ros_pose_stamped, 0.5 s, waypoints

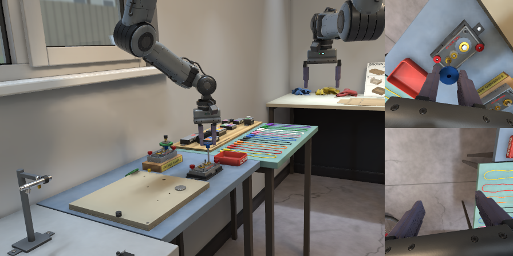R 508 -95 1099, 0 0 -100, 0 100 0, 94. L 331 280 913, -1 1 -100, -46 89 1, 34. Base. Camera -828 -188 1239, 89 40 -21, 40 -91 -6
right_pose: {position: {x: 0.5076, y: -0.0954, z: 1.0994}, orientation: {x: 0.000, y: -1.000, z: 0.000, w: 0.000}}
right_gripper: {position: 0.0940}
left_pose: {position: {x: 0.3314, y: 0.2804, z: 0.9128}, orientation: {x: 0.235, y: -0.972, z: -0.004, w: 0.003}}
left_gripper: {position: 0.0341}
base: {forward: 0.0000, left: 0.0000, turn_left: 0.000}

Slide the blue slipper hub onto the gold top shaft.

right_pose: {position: {x: 0.5076, y: -0.0954, z: 1.0995}, orientation: {x: 0.000, y: -1.000, z: 0.000, w: 0.000}}
left_pose: {position: {x: 0.3310, y: 0.2800, z: 0.9080}, orientation: {x: 0.236, y: -0.972, z: -0.004, w: 0.003}}
left_gripper: {position: 0.0242}
base: {forward: 0.0000, left: -0.0001, turn_left: 0.000}
